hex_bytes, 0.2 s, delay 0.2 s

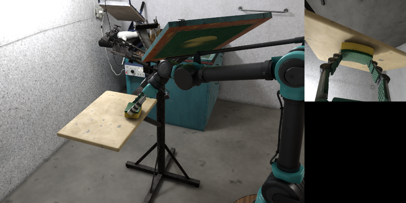R -102 629 1048, -64 76 12, -18 0 -98, 77. Camera 667, -1 50 87, 100 2 0

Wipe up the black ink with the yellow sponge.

801804804800800800585
